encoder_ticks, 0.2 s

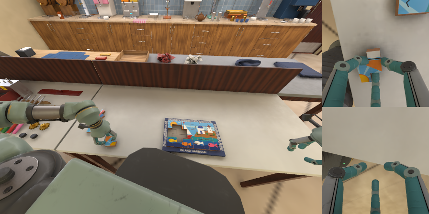R joints 117 72 -125 101 -113 95 -92, 431 -465 140, 0 0 -100, -3 -100 0, 44, tips 0 -30 146, 26 15 147, -26 15 146. L joints 74 88 -103 138 -137 85 73, 257 391 25, 0 0 -100, 71 70 0, 30, tips 0 21 146, 21 -12 147, -22 -12 146. Torso joints 355. Base. Head 19 48. Camera 99 25 588, 63 22 -75, 32 -95 0
3374,2870,631,3194,766,3134,1007,44,0,-30,146,26,15,147,-26,15,146,2891,3054,877,3613,488,3011,2881,30,0,21,146,21,-12,147,-22,-12,146,355,0,0,2048,2262,2595

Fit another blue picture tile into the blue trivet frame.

3373,2870,631,3193,767,3134,1007,44,0,-29,146,26,15,147,-25,14,146,2919,3057,909,3635,511,3067,2828,15,0,14,143,10,-5,142,-10,-7,142,355,0,0,2048,2261,2595
